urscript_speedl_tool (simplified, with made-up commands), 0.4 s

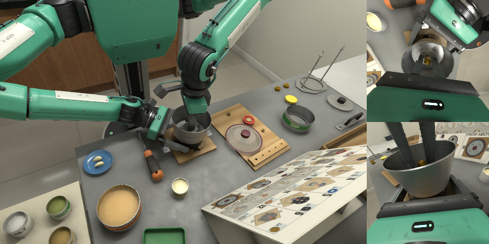R 46 512 414, 94 26 -22, -23 1 -97, 110. L 47 456 415, 0 100 0, -19 0 98, 26. Base. Camera 550, 4 74 67, 100 -6 0

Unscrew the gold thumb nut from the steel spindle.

right: speedl(in_tool([0.000, 0.000, 0.000, 0.00, 0.00, 0.00]), a=5)
right: rq_move(1)
left: speedl(in_tool([0.000, 0.000, 0.000, 0.00, 0.00, 0.00]), a=5)
left: rq_move(227)
set_base([0.000, 0.000, 0.000])
